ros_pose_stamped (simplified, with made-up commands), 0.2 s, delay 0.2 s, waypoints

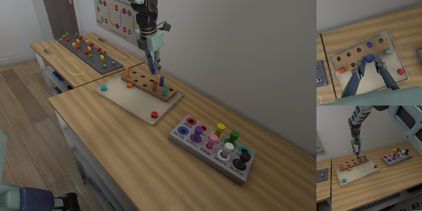R 623 361 138, 27 10 -96, 34 -94 0, 27. Base. Camera 287 -248 517, 41 64 -65, 89 -45 10
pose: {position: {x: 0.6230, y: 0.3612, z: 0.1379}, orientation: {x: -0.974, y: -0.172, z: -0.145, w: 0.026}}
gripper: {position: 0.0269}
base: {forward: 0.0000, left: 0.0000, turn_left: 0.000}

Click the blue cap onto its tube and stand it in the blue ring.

pose: {position: {x: 0.6723, y: 0.3697, z: 0.1279}, orientation: {x: -0.974, y: -0.170, z: -0.149, w: 0.026}}
gripper: {position: 0.0017}
base: {forward: -0.0001, left: 0.0006, turn_left: 0.000}
